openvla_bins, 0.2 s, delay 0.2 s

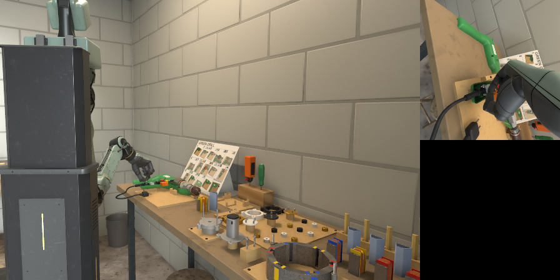R -341 223 1568, 41 91 -2, 35 -13 93, 0, tips 22 43 129, 25 64 131, 8 53 83, -13 49 73. Base. Camera 431, 1 -100 -9

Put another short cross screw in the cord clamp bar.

128 129 128 128 128 128 0 128 128 128 128 128 128 128 128 128 128 128 128 128 128 128
